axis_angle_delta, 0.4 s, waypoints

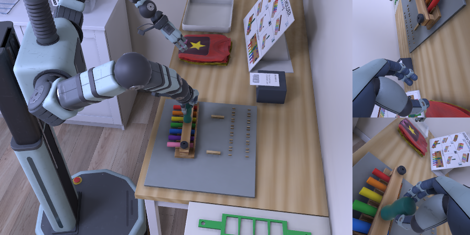R 473 -30 903, -1 0 -100, 51 86 0, 27, tips 12 19 104, 20 59 105, 5 58 105, -8 34 49. L 480 309 932, 45 27 -85, -50 86 0, 36, tips 13 -15 104, 20 -64 105, 5 -64 105, -8 -34 56. Base. Camera 379 -1062 1908, 4 70 -71, 100 -9 -4

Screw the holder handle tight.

right position: 0.0 0.0 0.0; rotation: -0.01 -0.01 -1.00 44.7; gripper: 1.2; thumb: 0.4 1.8 -0.5; index: -0.2 -1.0 -0.3; middle: 0.0 -0.7 -0.3; ring: 0.0 0.1 -0.1
left position: 0.0 0.1 0.0; gripper: 3.6; thumb: 0.0 0.0 0.0; index: 0.0 0.0 0.0; middle: 0.0 0.0 0.0; ring: 0.0 0.0 0.0
